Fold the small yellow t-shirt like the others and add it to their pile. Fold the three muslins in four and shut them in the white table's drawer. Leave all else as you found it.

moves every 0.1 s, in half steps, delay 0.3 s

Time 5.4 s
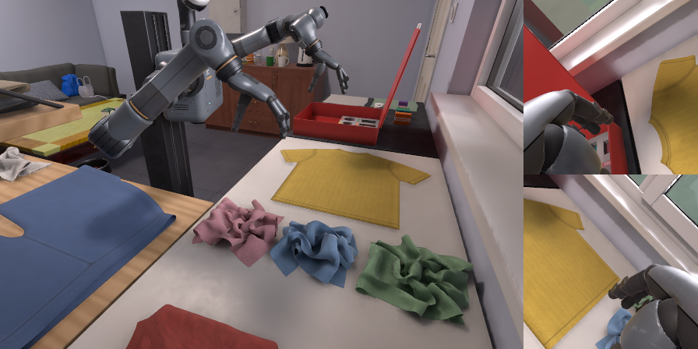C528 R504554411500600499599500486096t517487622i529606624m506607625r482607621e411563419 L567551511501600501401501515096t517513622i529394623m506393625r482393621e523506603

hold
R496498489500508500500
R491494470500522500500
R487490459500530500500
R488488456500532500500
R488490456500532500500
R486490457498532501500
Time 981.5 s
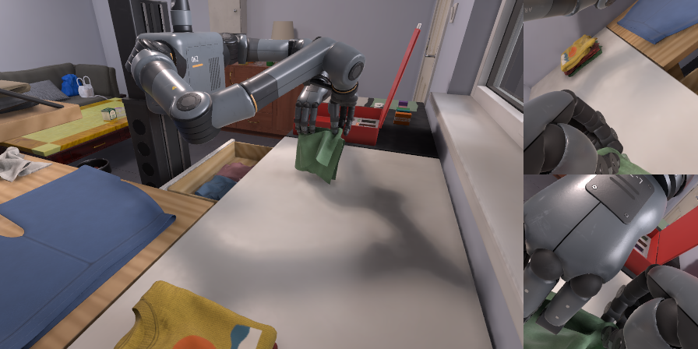C528 R557567442499600500540501592000t518549619i525562624m506561624r487556621e466544398 L537568452499600501540500592000t517452619i525439624m506440624r487444621e539524563

B440500499
B440500500
B442500500
B448500500
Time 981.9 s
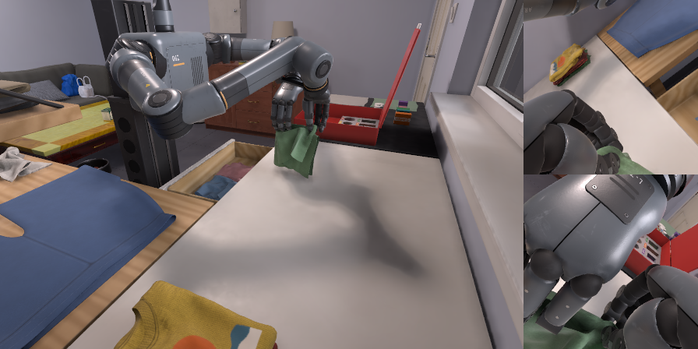C528 R536566450499600500540501592000t518549619i525562624m506561624r487556621e444544407 L516568461500600501541500591000t517452619i525439624m506440624r487444621e517524571

B458500500
B469500500
B482500500
hold
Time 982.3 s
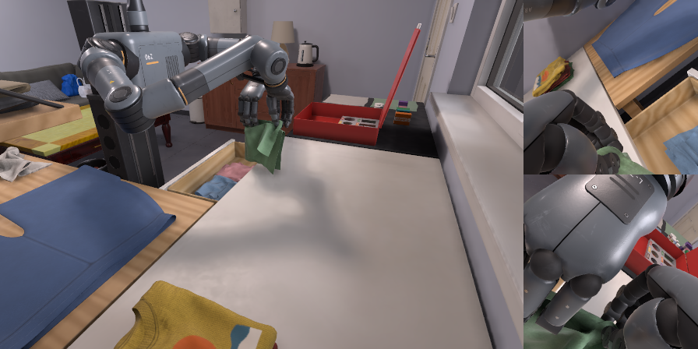C528 R512566459500600499540501592000t518549619i525562624m506561624r487556621e423544415 L492567470500600500541500591000t517452619i525439624m506440624r487444621e496524580

hold
B500500500
R500500500
hold
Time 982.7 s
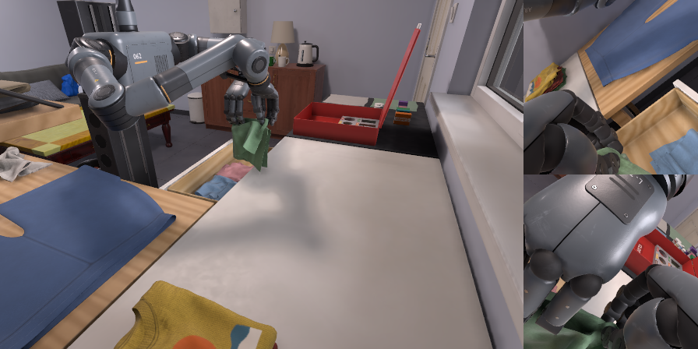C528 R506566462500600499540501592000t518549619i525562624m506561624r487556621e419544417 L486568472500600500541500591000t517452619i525439624m506440624r487444621e492524582

hold
hold
hold
hold
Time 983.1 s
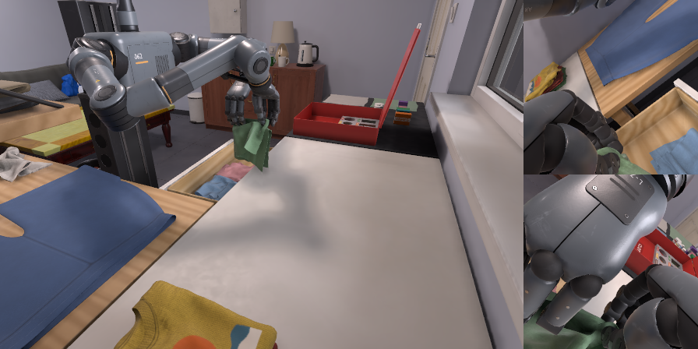C528 R506566462499600499540501592000t518549619i525562624m506561624r487556621e418544417 L486568472500600500541500591000t517452619i525439624m506440624r487444621e492524582

hold
hold
L500500500
R495500510 L495502510
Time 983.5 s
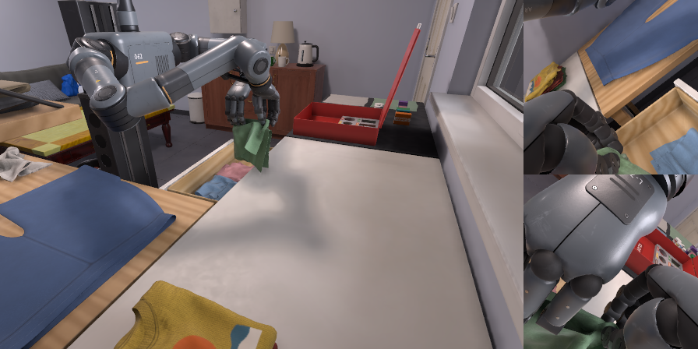C528 R507566462499600500540501592000t518549619i525562624m506561624r487556621e418544417 L487568472500600500541500591000t517452619i525439624m506440624r487444621e492524582

R483502529 L484506528
R476504542 L476508542
R475504548 L473508544
R475502548502500499500 L475510543m500509496
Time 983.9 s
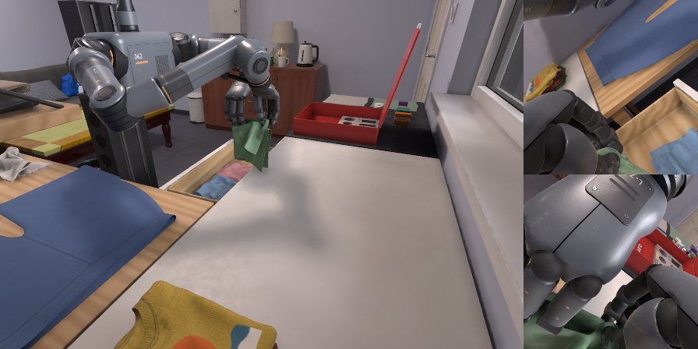C528 R506566463499600500540501591000t518549619i525562624m506561624r487556621e418545417 L486568474500600501541500591000t517452619i525439624m506440624r487444621e491524585

R476502545 L476510542
R475504543 L476510542
R474504546 L475508543
R475504548 L476510545
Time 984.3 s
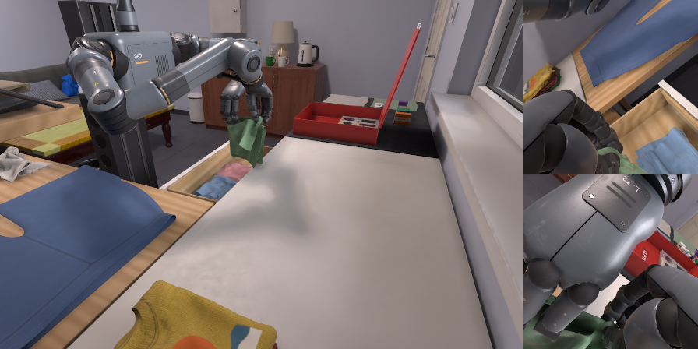C528 R500567474500600500540500592000t518549619i525562624m506561624r487556621e416547417 L481570483500600500541500591000t517452619i525439624m506440624r487444621e489525595

R474504546 L477510544
R480512540 L481518537
R488528531 L489534528m500509496e488500526
R494542525 L495546522
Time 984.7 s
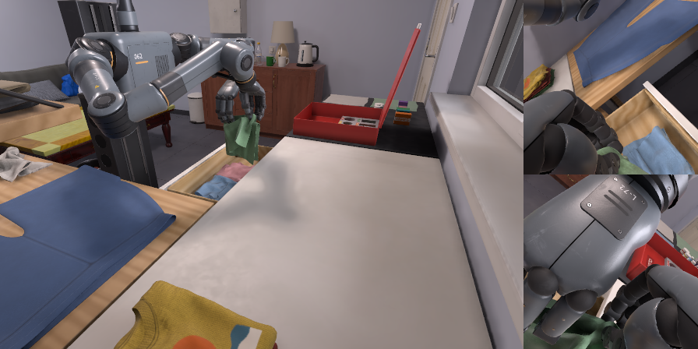C528 R495568484500600500540500591000t518549619i525562624m506561624r487556621e416549417 L475573493500600500541500591000t517452619i525439624m506441624r487444621e486524604

R497544523 L498550520
R497544523 L497550523
R497544523 L497548523
R497532518502500499500 L498536515
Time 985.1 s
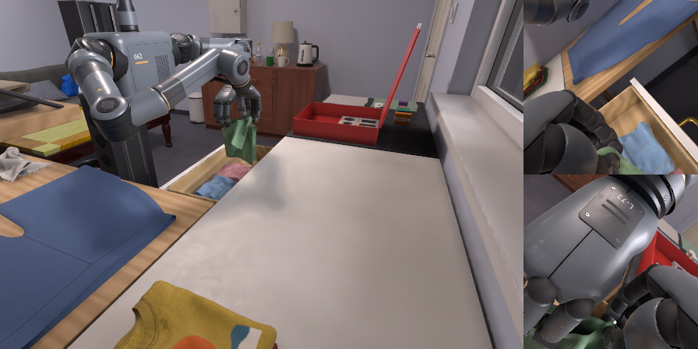C528 R493575490500600500540500591000t518549619i525562624m506560624r487556621e416553419 L473580499500600500541500591000t517452619i525439624m506441624r487444621e483526610

R498516508 L498518508
hold
hold
hold
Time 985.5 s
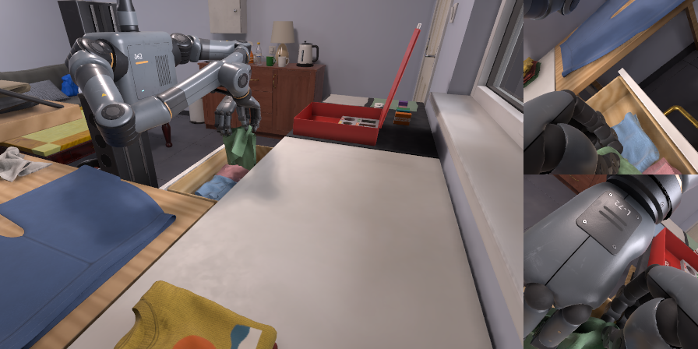C528 R492583495500600500540500591000t518549619i525562624m506560624r487556621e415557421 L473590503500600500541500591000t517452619i525439624m506441624r487444621e481529612

hold
hold
hold
hold
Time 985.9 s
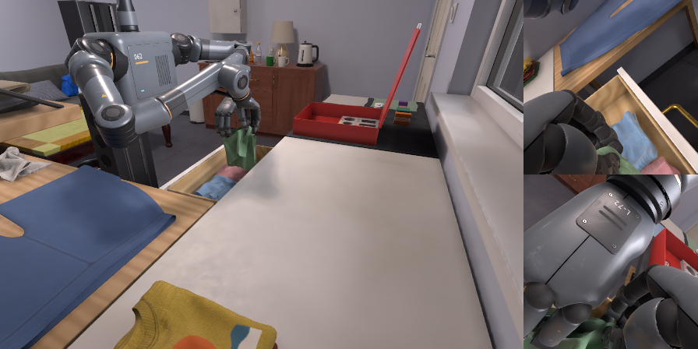C528 R492583495500600500541500591000t518549619i525562624m506560624r487556621e415557421 L473590503500600500541500591000t517452619i525439624m506441624r487444621e481529612

hold
hold
hold
hold
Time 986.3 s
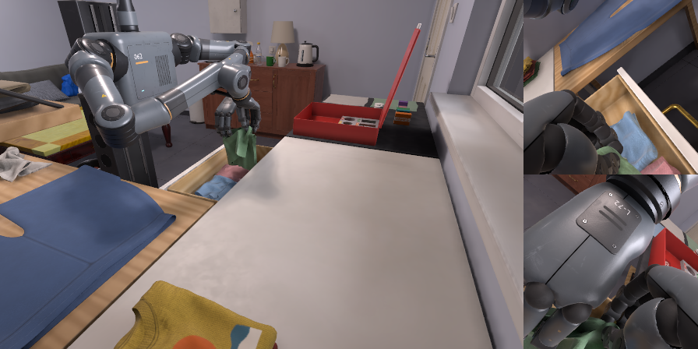C528 R492583494500600500541500591000t518549619i525562624m506560624r487556621e415557421 L473590503500600501541500591000t517452619i525439624m506441624r487444621e481529612

hold
hold
hold
hold
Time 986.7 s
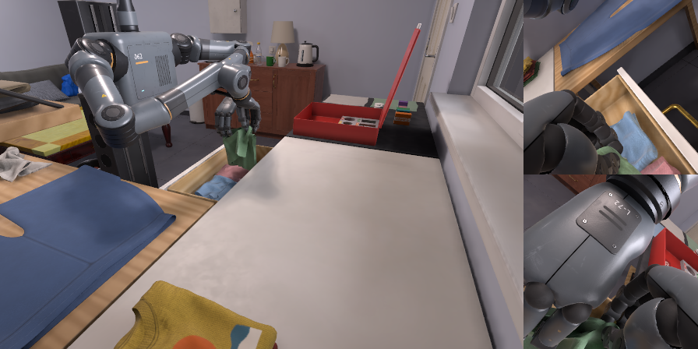C528 R492583494500600500541500591000t518549619i525562624m506560624r487556621e415556421 L473590503500600501541500591000t517452619i525439624m506441624r487444621e481529612

hold
hold
hold
hold
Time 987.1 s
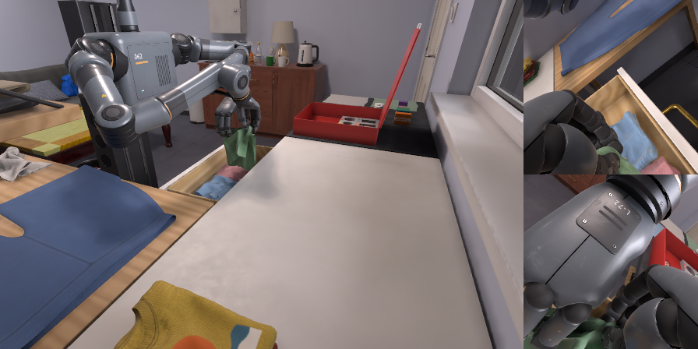C528 R492583494500600500541500591000t518549619i525562624m506560624r487556621e415556421 L473590503500600501541500591000t517452619i525439624m506441624r487444621e481529612

R493504488 L494500487
R487506475 L487502475500498500500
R486508469 L484502470
R486508469 L485500472
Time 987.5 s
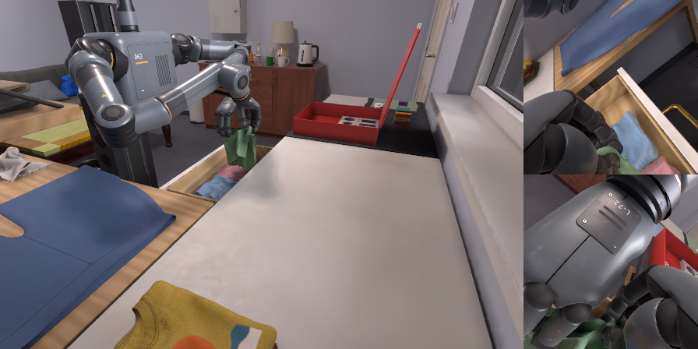C528 R492583494500600500540500591000t518549619i525562624m506561624r487556621e414557420 L473590503500600500541500591000t517452619i525439624m506441624r487444621e482529611

R488508472 L486500473
R488508472 L485502472
R487506471498500501500 L485502472
R487508471 L485502472
